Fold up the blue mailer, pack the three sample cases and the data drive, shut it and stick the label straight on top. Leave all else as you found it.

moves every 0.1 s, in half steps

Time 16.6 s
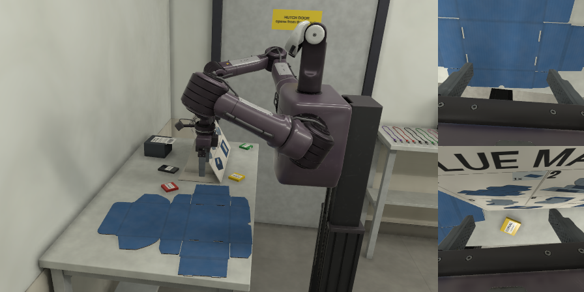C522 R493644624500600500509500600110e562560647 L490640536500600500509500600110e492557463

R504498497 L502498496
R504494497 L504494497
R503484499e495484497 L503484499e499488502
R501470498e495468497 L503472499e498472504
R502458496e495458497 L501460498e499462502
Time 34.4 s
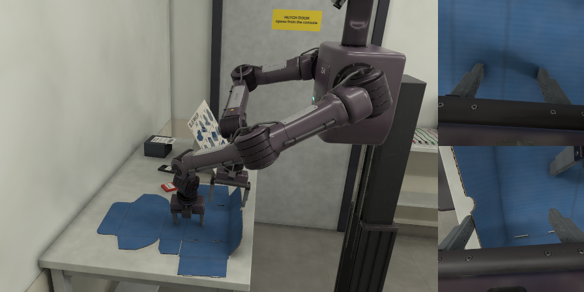C522 R511674536488599501401488504110e526573601 L478689523501594535600500496080e525587455

R457494502
R457500502500502504474
R462506501
R464512501499500502486
R469520500
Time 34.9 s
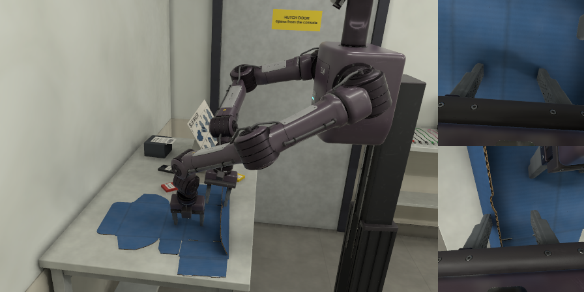C522 R501675536487599501401487504057e525573600 L478689523501594535600500496080e524587455

R471524501e497504483
R475530501
R474534503
R481536502
R483540503
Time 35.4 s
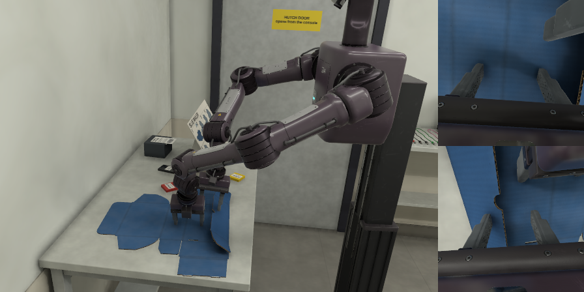C522 R495681536488599500401488504057e525575596 L478689523501594535600500496079e524587455

R486544502
R488546503
hold
R492536503
R499516502
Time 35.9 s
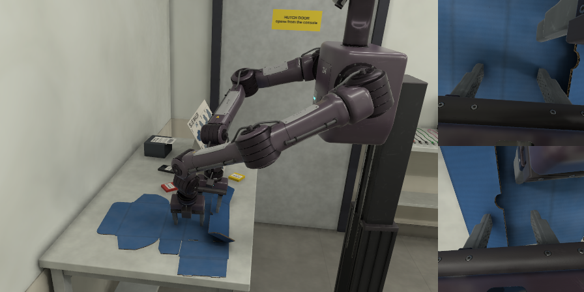C522 R494683536490599500401490504057e525576594 L478689523501594535600500496079e524587456

R510492503
R527472500
R545460499
R554466499e500482518
R555472500501502503500
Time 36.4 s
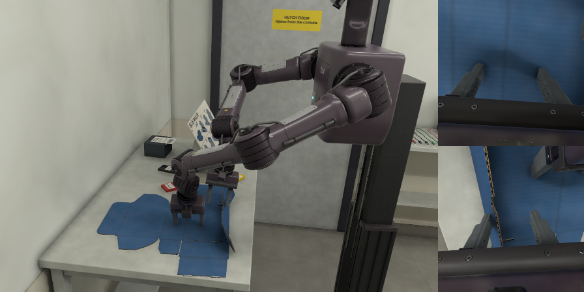C522 R504675536487599501401486504056e525573600 L478689523501594535600500496079e525587455

R548458506500508500500
R536442513498518499500
R528460525499532497500
R522488533497542496500
R520500536497548496500
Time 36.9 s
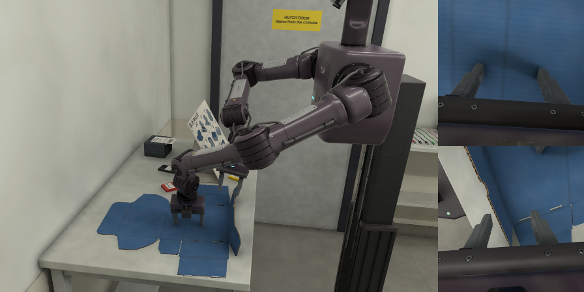C522 R513666542488599502406488531056e527571607 L478689523501594535600500496079e525587455

R520502536497548496500
R521502535495548496500e512498530
R520502536497548496500e506480525
R518502535497548496500e509486527
R519502534495548496500
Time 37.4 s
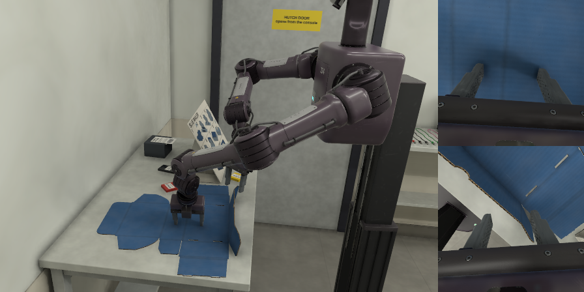C522 R518666550492600503427492568056e531569615 L478689523501594535600500496079e525587455

R520504536497548496500
R520504536497546496500
R519502534495546496500
R519502534497548496500
R519502534497548496500
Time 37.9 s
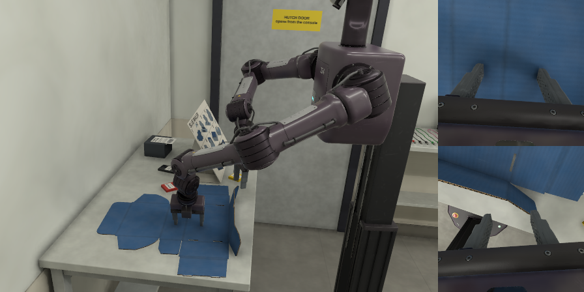C522 R524667560497600502465497594056e538572626 L478689523501594535600500496079e525587455

R519502534497548496500e529500536
R518502535497548496500e530496534
R518504531497544496500e530498534
R511502519498526499500e518496522
R504500506500508500500e505498507
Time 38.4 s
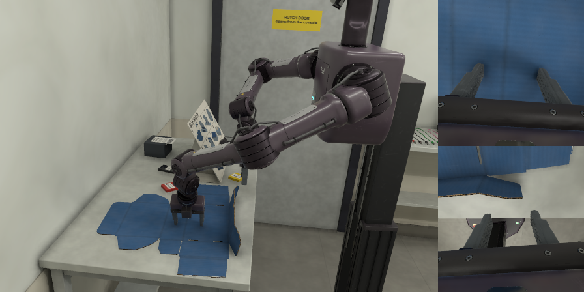C522 R528668569500600500504500600056e546571634 L478689523501594534600500496079e525587455

hold
hold
hold
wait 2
R499500497
hold
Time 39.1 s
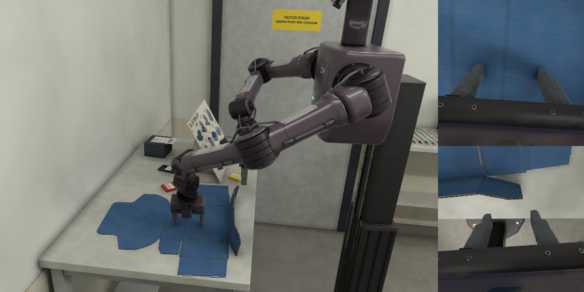C522 R528668569500600500504500600056e546571634 L478689523501594534600500496079e525587455

hold
hold
R498536499
R496572500
R497584501
R496574503
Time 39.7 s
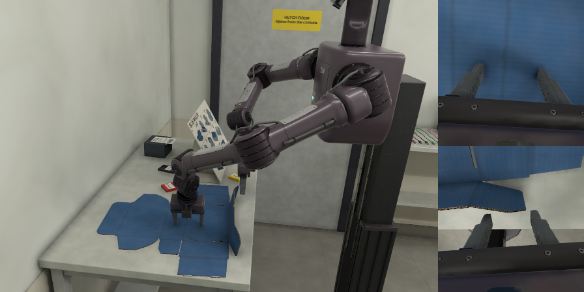C522 R527678569500600501504499600056e546577632 L478689523501594534600500496079e525587455

R490544515
R480514533e507490512
R466500539
R455498534
R448500521
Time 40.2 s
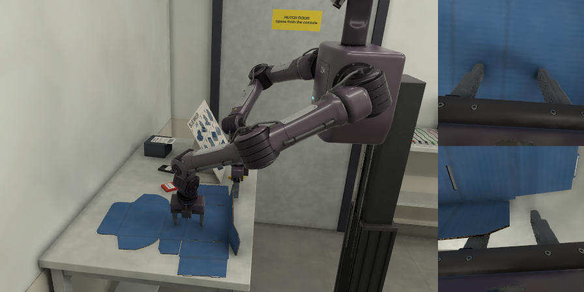C522 R522686575500600500504500600056e547577633 L478689523501594534600500496079e525587455

R445500509
R444498491
R447498477
R453500460
R465500448e463506451
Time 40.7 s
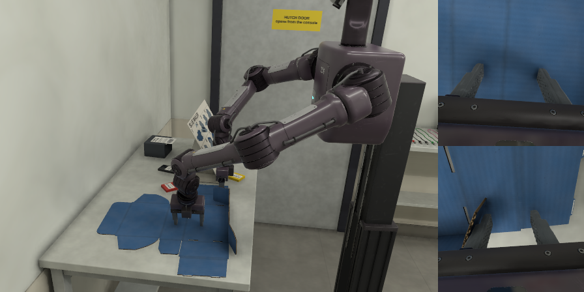C522 R506686573500600500504500600056e541578626 L478689523501594534600500496079e525587455

R480498444e469506454
R494498448e478508463
R505500453e484508468
R515500456
R524500460
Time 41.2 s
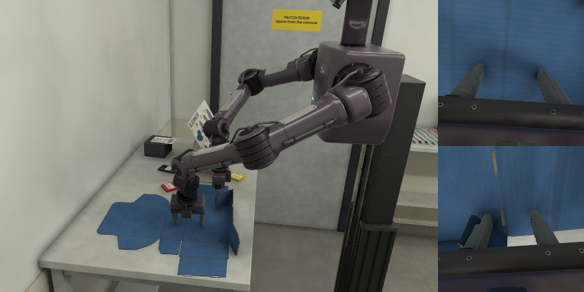C522 R504686560500600500504500600056e535580616 L478689523501594534600500496079e525587455

R531500468
R531500477
R526500483
R515500492
R502500501
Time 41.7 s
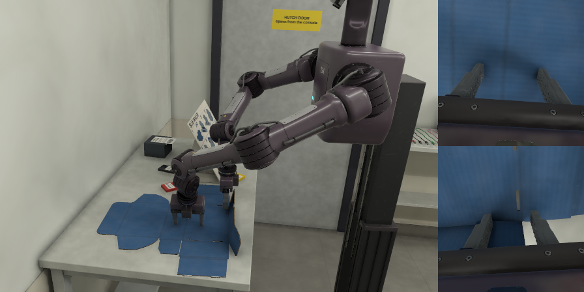C522 R511686554500600500504500600056e535582614 L478689523501594535600500496079e525587455

R481500515
R461500530
R461500544
R472500553
R489500555e513484533
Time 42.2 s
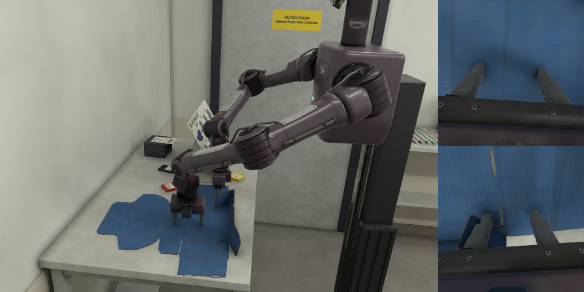C522 R503686563500600501504499600056e536580618 L478689523501594535600500496079e525587455

R504498553e515484534
R513498546
R510500538500500500540
R475500530500500500540
R432500521500500500540
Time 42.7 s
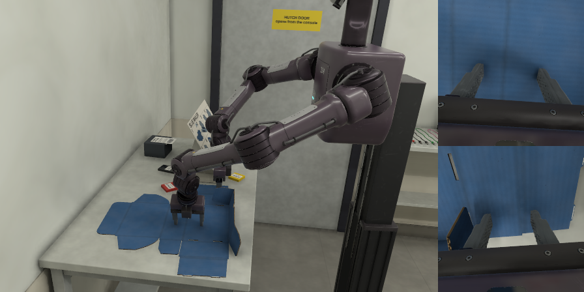C522 R503686575500600500504500600063e540577625 L478689523501594534600500496079e525587455

R412498507498500499540
R412498493498500499531e462498444
R415498479
R416498466497500501500
R420496459496500500500
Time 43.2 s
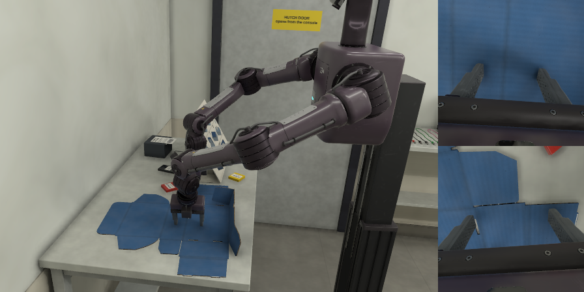C522 R478686572500600498504502600108e530578609 L478689523501594534600500496079e525587455

R426500460497500501500
R455510465499500502500
R487520476
R500520487
R502514492
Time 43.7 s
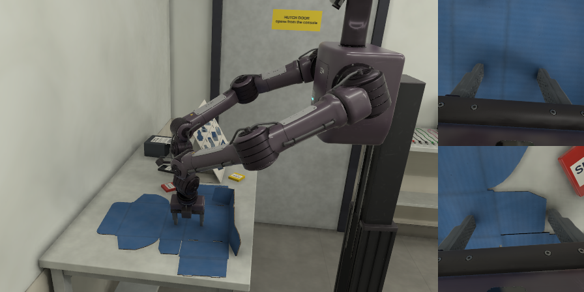C522 R468689564500600497504503600108e527582592 L478689523501594535600500496079e525587455

R502506487
R502504483
R502498483
R503492484
R502488486
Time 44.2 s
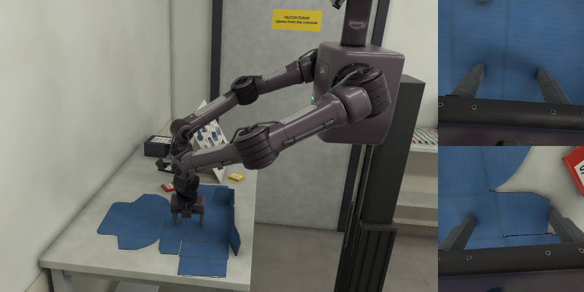C522 R468689564500600498504502600110e526582590 L478689523501594534600500496079e524587455

R503484484
R502480483
R502476481
R501472479
R502472477
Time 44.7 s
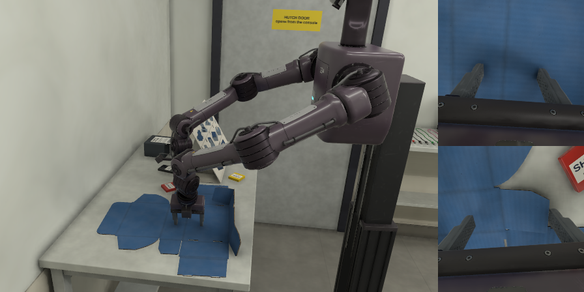C522 R468684563500600499504501600110e526579593 L478689523501594534600500496079e525587455

R502482481
hold
hold
hold
R502502505484500501500e504500529
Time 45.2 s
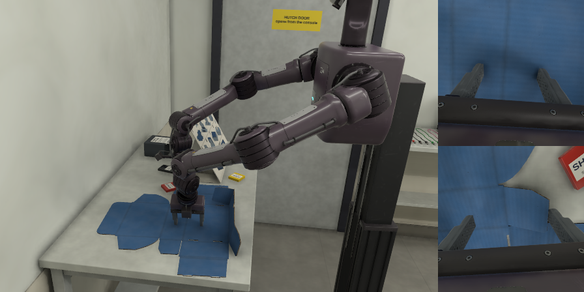C522 R468681562500600499504501600110e525578593 L478689523501594534600500496079e525587455

R504504520473500500500
R503524521
R502540514493500501500
R502530496
R502512487500500500500
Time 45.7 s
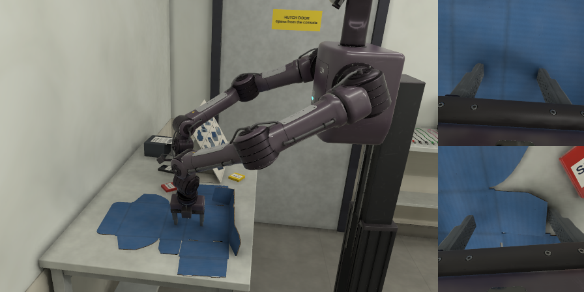C522 R468688564499599486504514599109e528581599 L478689523501594535600500496079e525587455

R502500483
R502498483
R502490483
R502482481
R503474479
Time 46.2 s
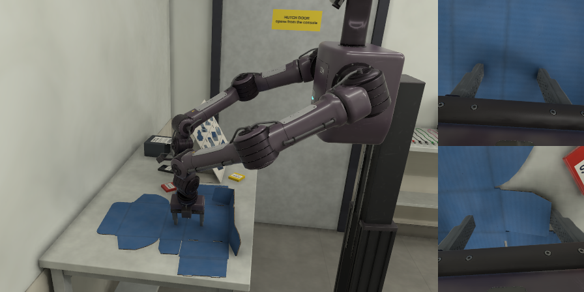C522 R468685563499599488504512599110e527581598 L478689523501594534600500496079e525587455

R502470477
R502470472
R502470468
R500472462
R501476465498500499487
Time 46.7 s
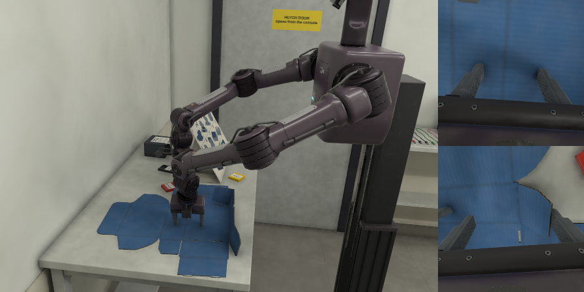C522 R467678557499599487504513599109e526577598 L478689523501594534600500496079e525587455

R501480470
R500486471498500499474e495490482
R500494471e494494475
R500498469497500501468
R500504471493500501500
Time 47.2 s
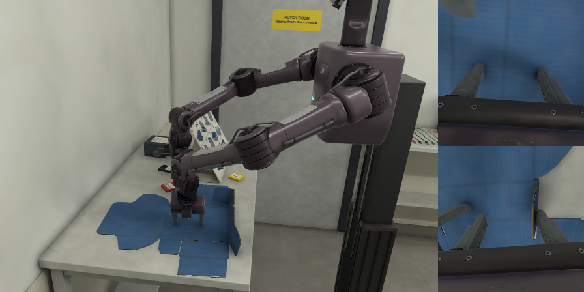C522 R467675548499599485504515599070e525576594 L478689523501594535600500496079e525587455

R501506474488500501483
R501512480484500501500
R500518482480500499500
R502524481480500499500
R501524480482500500500
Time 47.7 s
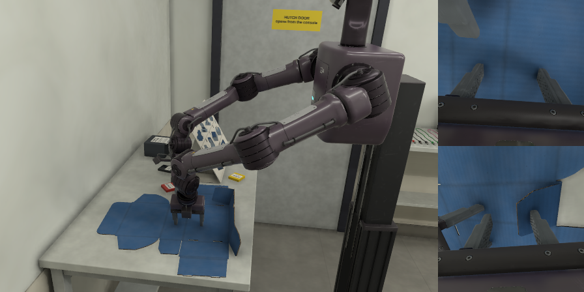C522 R467680542499595469504531595056e527580595 L478689523501594535600500496079e525587455

R501524485484500501500
R501520489486500502500
R503516495488500501500
R502512496
R503508499498500499500
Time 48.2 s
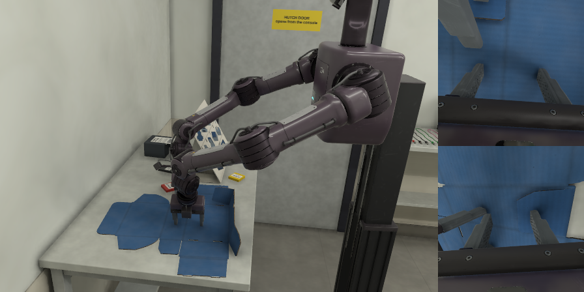C522 R467684540498592460504540592056e528585594 L478689523501594535600500496079e525587455

R502500501500500500500
R503484508509500500500
R503468517521500499500
R501462529527500500500
R502466541529500499500
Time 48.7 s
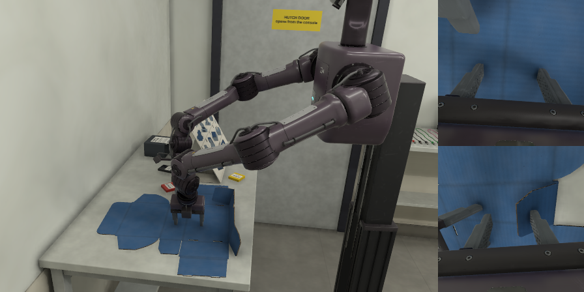C522 R467678545499597475504525597056e527580596 L478689523501594535600500496079e525587455

R502478547525500499500
R507492546520500501540
R528510549521502512540
R547520549525502526540
R564522537520502532540
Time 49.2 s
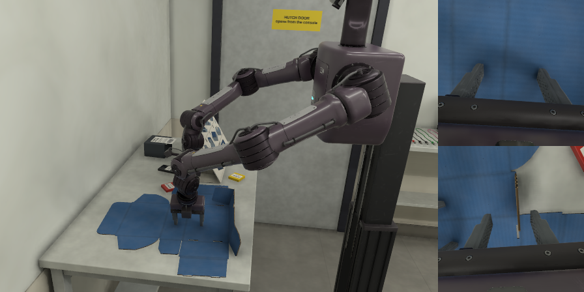C522 R474679558486599498504503600058e529577606 L478689523501594535600500496079e525587455

R575518519511502532540
R581516503506500534540
R581516497502500532528
R564522495500500527500
R541528498499500520500
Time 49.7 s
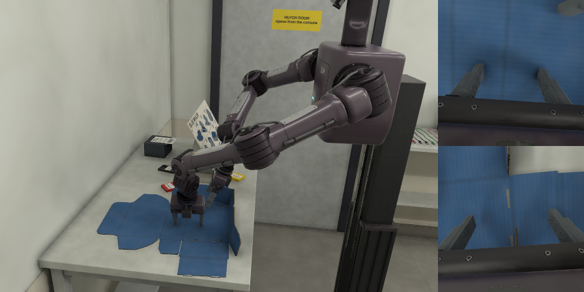C522 R494684558459591502504500600108e539582622 L478689523501594535600500496079e525587455

R513524500499500511500
R493518501
R483512498
R485514499 L506516496500500500529
R491516500e491502487 L503488493498494499500
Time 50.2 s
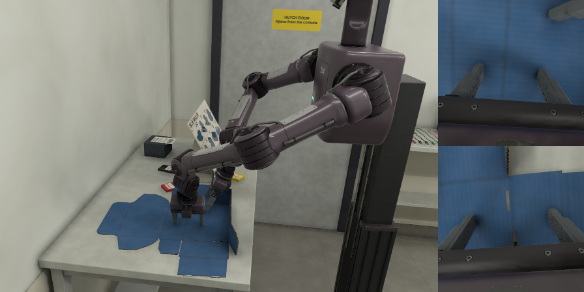C522 R492688558456590502505500600108e540584622 L478688523501594535600500496080e525587455

R500520500 L498454486495484496500
L487444476494466495500
R506516501 L486468464493450492500
L483488461492444489500e503496490
L481494460490442489500
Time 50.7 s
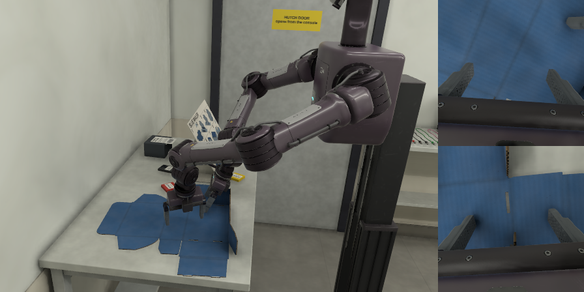C522 R491688558457590502505500600108e539584621 L474680515496596527593494537108e525584448

L483496461490442489500
L486498460490444489500
L484496459490444489500
L484496459492442489500
L486496460492442489500
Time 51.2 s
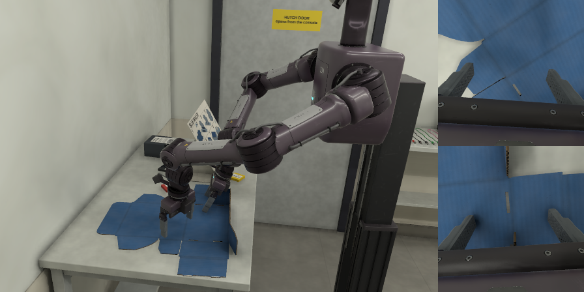C522 R491688558457590502505500600108e539584621 L469679505494598517562490578108e526585447

L486496460490444489500
L487498463490444489500
L488500461489444490500
L490520466491452491500
L492544474493462492500
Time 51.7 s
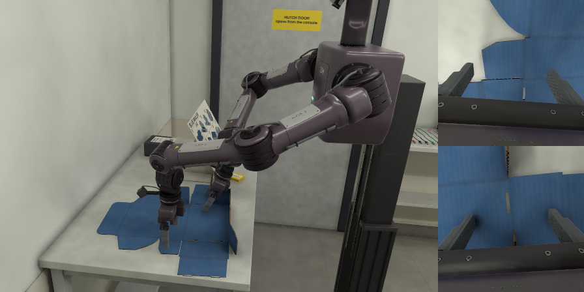C522 R491688558457590502505500600108e539584621 L465682493500600505510495599108e525586453

L498536486495478496500
L500512496
hold
hold
hold
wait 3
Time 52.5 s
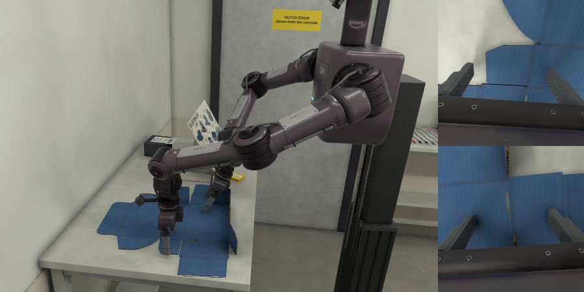C522 R491688558457590502505500600108e539584621 L465686492500600503504497600108e525587458

L508510511
L510520520500498500500
L507518517
L503510512
L503506512
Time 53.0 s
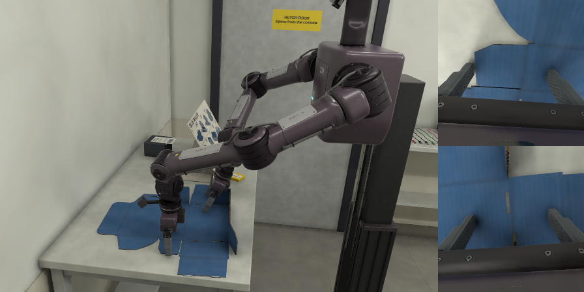C522 R491688558457590502505500600108e539584621 L466689496500600503503497600108e525589461

L504504515
L503496517
L504490515
L504486515
L504482515
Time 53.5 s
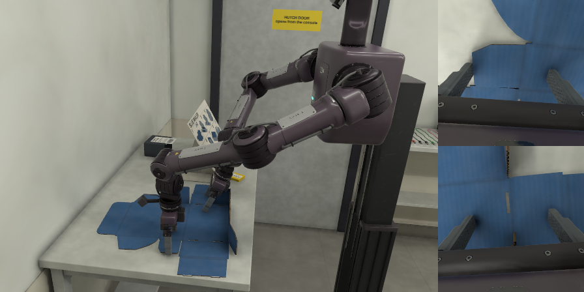C522 R491688558457590502505500600108e539583621 L466688496500600502503498600110e525589462

L506478516
L506476516
L505472518
L506472520
L505482518e496488500
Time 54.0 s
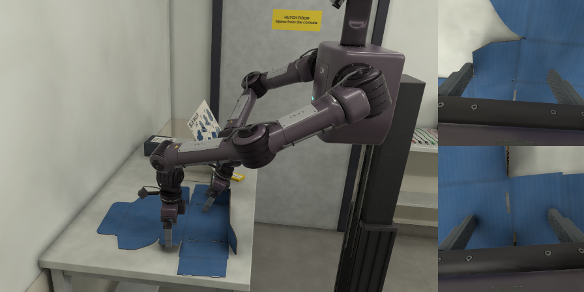C522 R491688558457590502505500600108e539584621 L466682498500600502503498600110e524587459

hold
L504498511
hold
L503500508506500501500
L503500495516500499500
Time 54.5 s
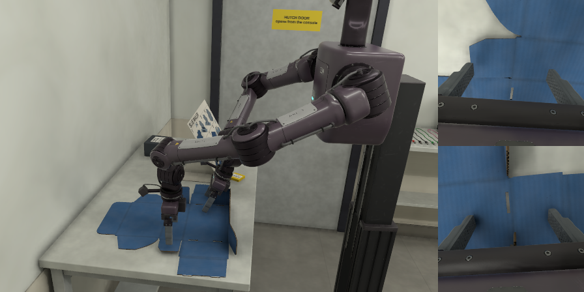C522 R491688558457590502505500600108e539584621 L466681499500600503504497600108e524586459

L501502470521500499500
L501522470515500501500
L502540486
L503530504
L503510512500500500500
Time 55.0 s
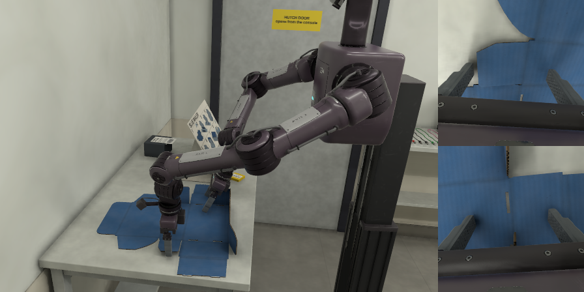C522 R491688558457590502505500600108e539584621 L466688495501599514504486599108e526589454

L500500518
L502496519
L501488516
L503480517
L502474519
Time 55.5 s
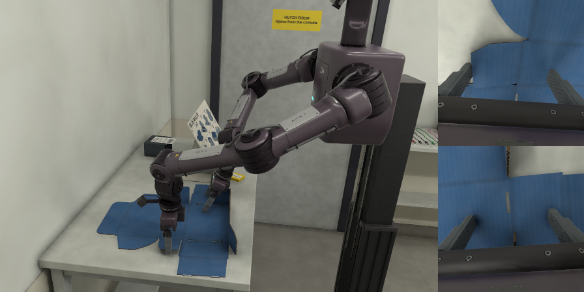C522 R491688558457590502505500600108e539584621 L466686497500599513503487599110e525589455

L503470521
L503470526
L505470531
L504470538
R507516499 L502474537503500499487
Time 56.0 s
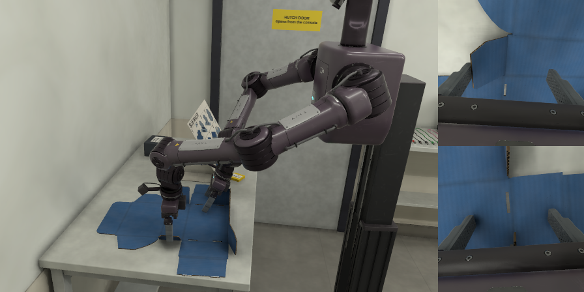C522 R491688558457590502505500600108e539584621 L466678503500599513504487599109e524586455

L502480532
L502486528502500501474
L504492529
L503498530503500499472
L502504528507500499500
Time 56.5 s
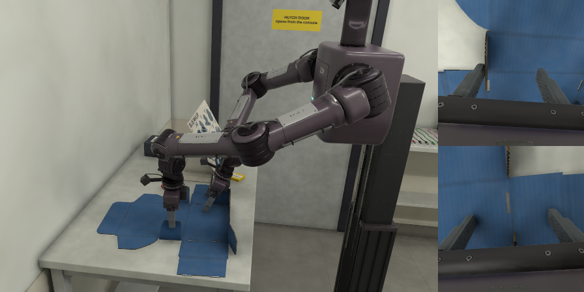C522 R491688558457590502505500600108e539584621 L466675511501599514504486599070e523586460

L501506525513500500486
L503512521515500501500
L502518519518500500500
L503522517520500501500
L503524517520500501500
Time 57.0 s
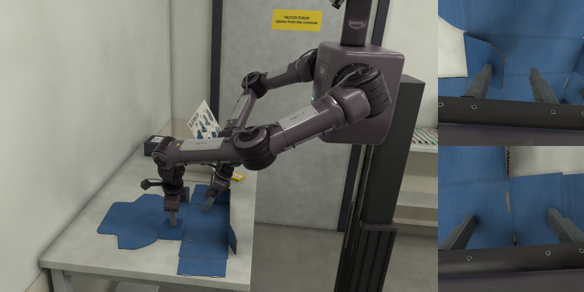C522 R491688558457590502505500600108e539584621 L466679517501596529504471596056e525589459

L504524515516500499500
L503520512513500500500
L502516505511500501500
L502512501507500499500
hold
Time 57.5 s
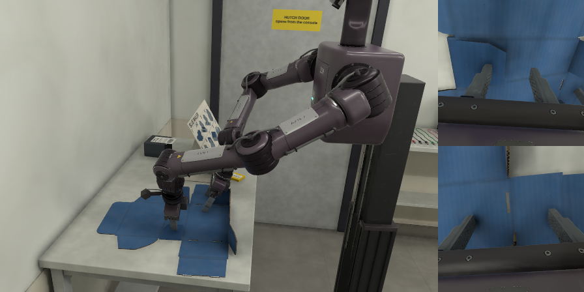C522 R491688558457590502505500600108e539584621 L467684520502592540503460592055e526592461

L503498499
L502482492490500502500
L502466483479500501500
L501460470473500500500
L502466459471500501500
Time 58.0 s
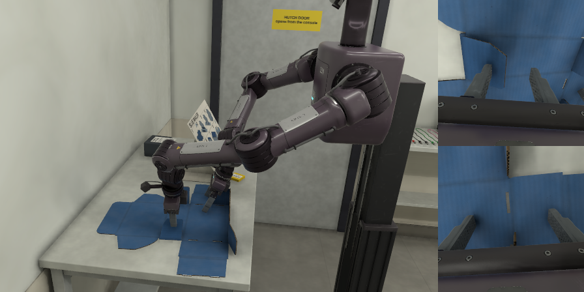C522 R491688558457590502505500600108e539584621 L466678516501596528504472596056e525589459

L502478454475500501500e487474498
L502490454482500500460
L501498461487500496460
L502504472486500491460
L501504479486500491464
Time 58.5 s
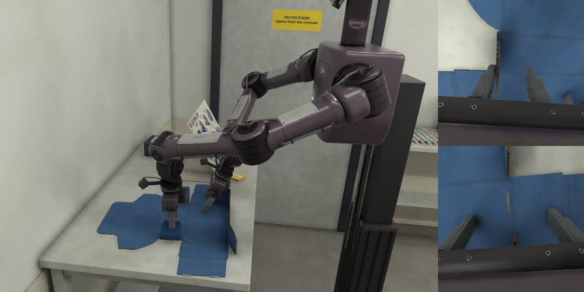C522 R491688558457590502505500600108e539584621 L466676506502599511503489599043e523584460

L501504479487502494500
L502504477487502494500
L503502479489500495500
L504500487493500497500
hold
